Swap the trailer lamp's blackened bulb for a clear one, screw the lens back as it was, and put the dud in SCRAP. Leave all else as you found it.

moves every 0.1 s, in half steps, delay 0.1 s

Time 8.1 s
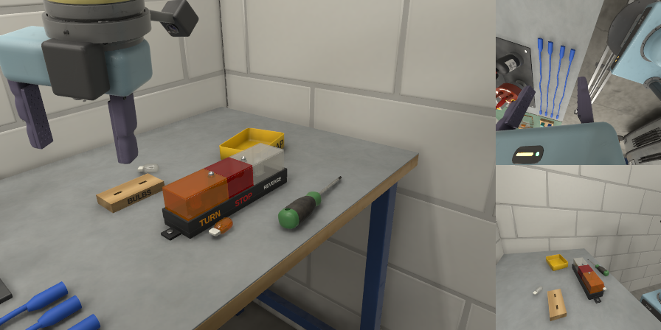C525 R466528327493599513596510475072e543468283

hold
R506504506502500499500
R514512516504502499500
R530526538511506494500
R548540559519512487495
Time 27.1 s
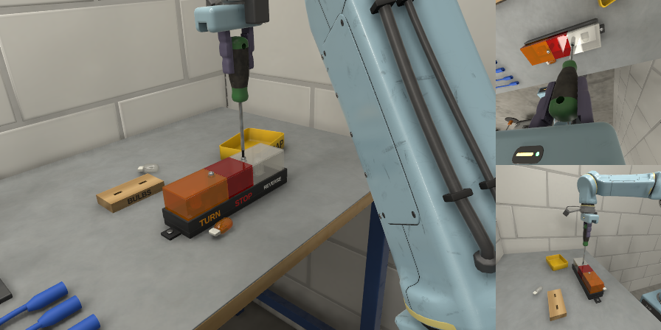C525 R492529413502600499571500570031e510484333

R491504505500422500500
R487504507500400500500
R485504505500392500500
R484504502500388500500
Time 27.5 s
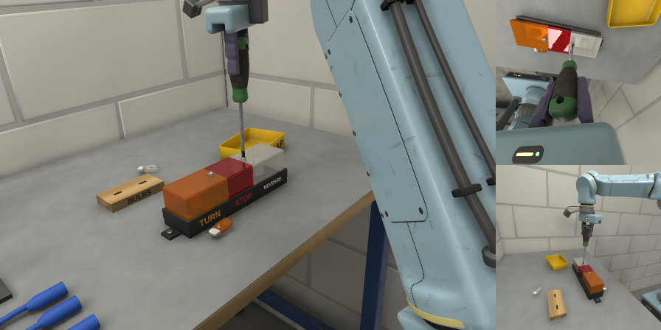C525 R491529414502600500525500597031e512484335

R484504497500390500500
R485504495500390500500
R487504492500388500500
R488504489500388500500
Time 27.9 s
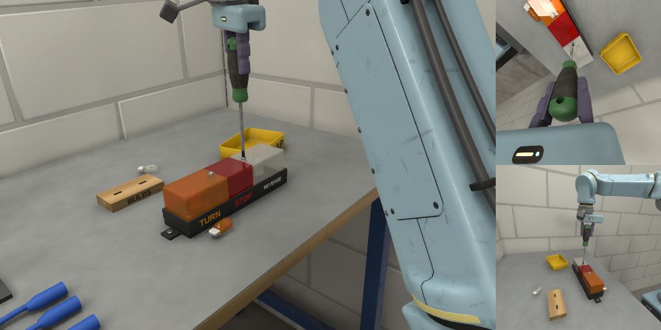C525 R488529413502600502446499584031e514483335

R492504488499390498500
R495504487497390499500e525492498
R497504486497390499500e527492497
R501504485500392500500
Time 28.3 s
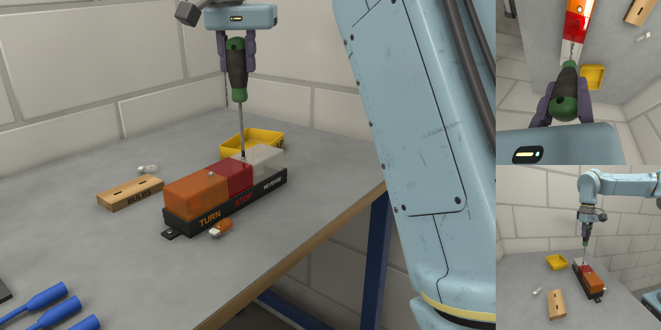C525 R486529411501600503402500517031e518482334

R504504486499392498500
R506504487499394498500
R509504488499396498500
R511504490500396500500
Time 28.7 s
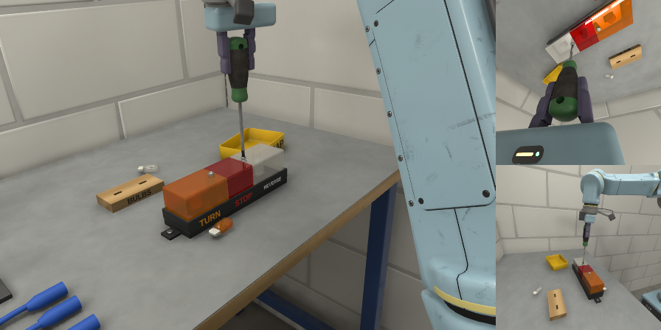C525 R486529408499600502419500441031e523480333

R513504493499396498500
R513504495499398498500
R514504497499400498500
R515504501499398498500
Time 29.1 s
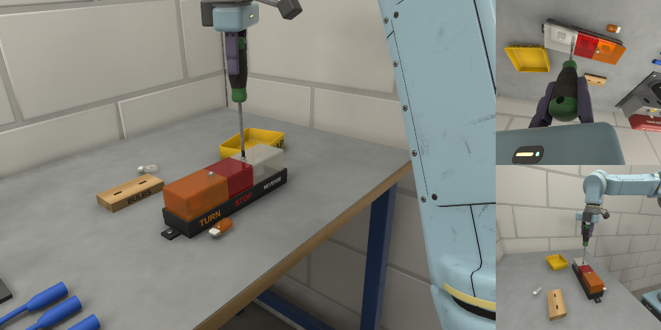C525 R489529406498600501482500402031e527479332

R514504504499400498500
R513504506499404498500
R511504507500420500500
R508500506500442500500
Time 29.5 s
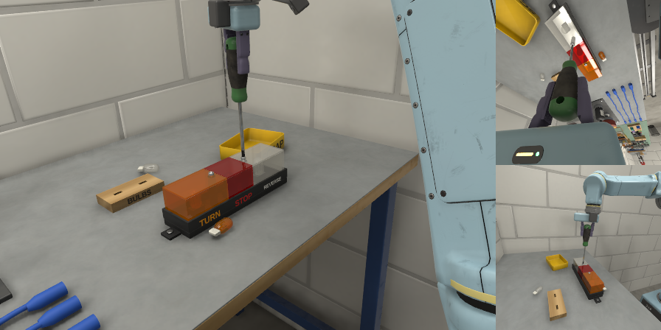C525 R491528406498600499553500415031e530480334

R503492503500470500500
R500484500500496500500
R497488497500528500500e500500500
R494494496500554500500
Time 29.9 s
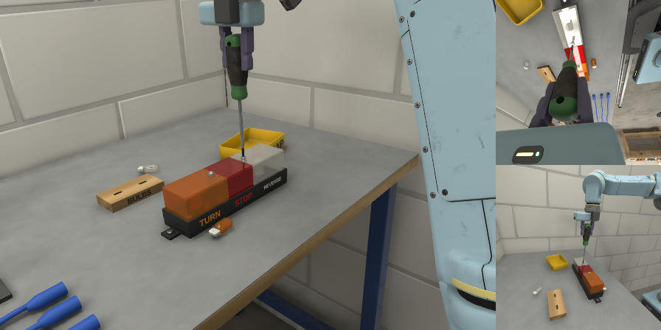C525 R492527407498600499572500431031e531480335

R492498496500578500500
R488498496500594500500
R487500498500598500500
R487500500500600500500
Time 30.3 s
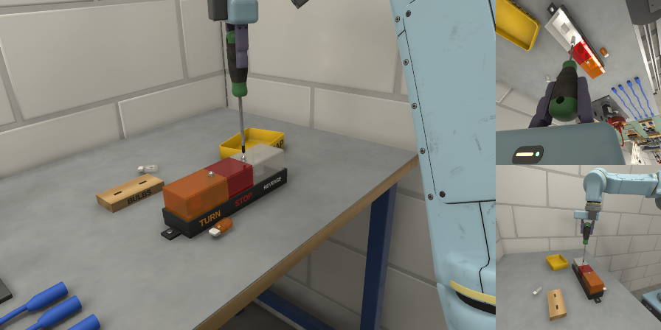C525 R491526406498600499526500403031e529480334

R488498502500600500500
R487498505501602502500
R487500507500602500500
R491500510500604500500
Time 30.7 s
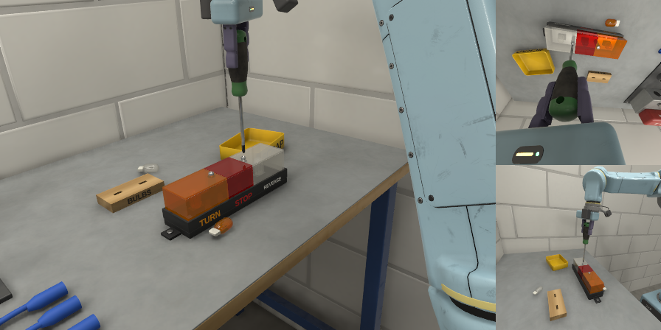C525 R488526407498600501453500412031e525480332

R491500512500604500500
R496500512500606500500
R496500514498606501500
R499500515501608502500
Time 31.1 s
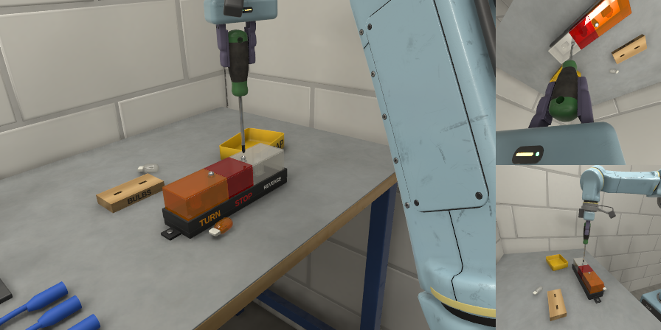C525 R486526409500600502405500470031e520481333

R503500514500608500500
R507498513500612500500
R508500512498610501500e491508510
R510500511501612502500e493508509
